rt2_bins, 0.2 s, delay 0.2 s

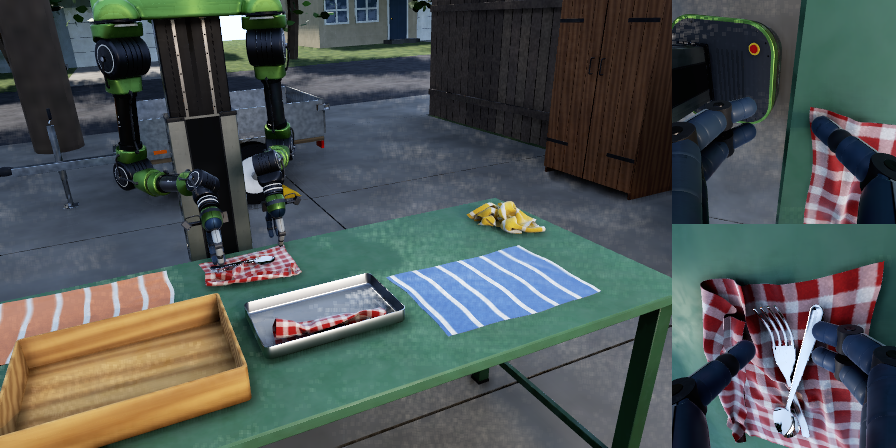R 451 -75 35, 33 0 -94, -94 3 -33, 46, tips 0 -32 146, 12 31 147, -12 30 147. L 348 126 21, -12 0 -99, 99 0 -12, 45, tips 0 32 146, 12 -30 147, -12 -30 147. Base. Camera 1791 -231 673, -86 33 -39, 38 92 -5

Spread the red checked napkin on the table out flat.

0 131 127 134 127 136 128 177 128 131 127 128 126 128 128 126 128 128 128 128 128 128 128 160 128 128 128 128 128 128 128 128 128 128 128 128
